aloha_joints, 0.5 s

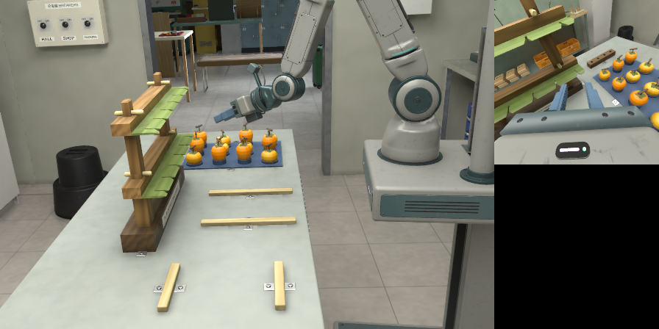R joints -1 20 1 141 25 -47 -1, 568 -46 209, 86 -27 -43, -35 -93 -13, 35. Torso joints 582. Base. Camera 280 1264 581, 16 -92 -36, -99 -15 -5
[-0.017, 0.343, 0.026, 2.459, 0.433, -0.813, -0.016, 0.32, 0.582, 0.000, 0.000, 0.000]

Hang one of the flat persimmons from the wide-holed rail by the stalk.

[0.232, 0.384, -0.043, 2.460, 0.171, -0.604, 0.121, 0.39, 0.582, 0.000, 0.000, -0.001]
